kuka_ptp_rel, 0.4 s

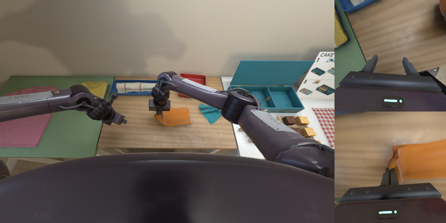R joints 55 5 -79 63 -71 -33 136, 476 52 69, 6 10 -99, 2 -100 -9, 2. L joints 80 65 -115 117 -49 -29 107, 412 265 121, 26 0 -97, -42 -90 -11, 72. Torso joints 864. Base. Head 0 62. Camera 121 3 755, 47 0 -88, 0 -100 0

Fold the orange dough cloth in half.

R: PTP_REL {A1 -5.28, A2 22.68, A3 6.86, A4 21.68, A5 7.87, A6 8.00, A7 -8.13}
R: GRIP(0.9)
L: PTP_REL {A1 -0.02, A2 0.15, A3 -0.04, A4 -0.14, A5 0.20, A6 0.17, A7 -0.29}
